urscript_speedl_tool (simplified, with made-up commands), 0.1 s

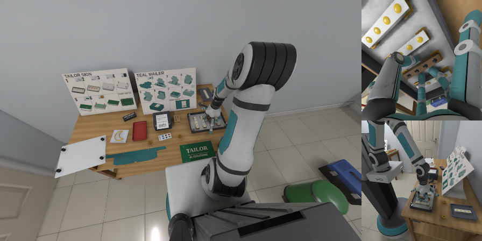R 217 726 510, 0 100 0, 98 0 17, 36, tips 0 -26 147, 109 -35 133, 15 21 147, -15 21 146, -113 -36 129. Base. Head -11 55. Camera 1547, 0 82 57, 100 0 0

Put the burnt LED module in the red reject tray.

speedl(in_tool([0.000, 0.000, 0.000, 0.00, 0.00, 0.00]), a=5)
rq_move(210)
set_thumb([0.000, 0.030, 0.000])
set_index([0.000, 0.000, 0.000])
set_middle([-0.020, -0.030, 0.000])
set_ring([0.020, -0.030, 0.000])
set_little([0.000, 0.000, 0.000])
set_base([0.000, 0.000, 0.00])
set_head([0.00, 0.00])
